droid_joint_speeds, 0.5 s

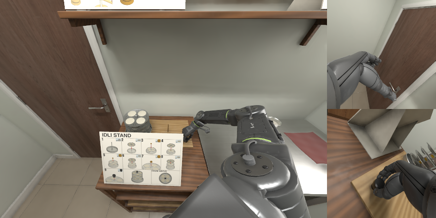R joints 50 72 -91 68 142 -52 -111, 397 -446 940, 0 0 -100, 28 96 0, 25, tips 12 19 104, 20 56 106, 5 58 105, -8 34 53, -18 33 48. L joints 134 56 -94 130 58 -81 153, 497 147 1523, 73 -56 -39, -62 -78 -3, 81, tips 13 10 103, 18 -89 104, 3 -89 105, -11 -90 102, -24 -88 86. Torso joints 926. Base. Head -35 40. Camera 123 -50 1606, 62 -44 -65, -58 -82 0

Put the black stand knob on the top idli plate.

[0.05, 0.07, 0.01, 0.10, -0.06, -0.02, 0.08, 0.87, 0.002, 0.000, 0.001, 0.000, 0.000, 0.000, 0.000, 0.000, 0.000, 0.000, 0.000, -0.005, 0.000, 0.000, -0.007, 0.00, 0.00, 0.00, 0.00, 0.00, 0.00, 0.00, 0.00, 0.000, 0.000, 0.000, 0.000, 0.000, 0.000, 0.000, 0.000, 0.000, 0.000, 0.000, 0.000, 0.000, 0.000, 0.000, 0.000, 0.000, 0.000, 0.000, 0.00, 0.00]
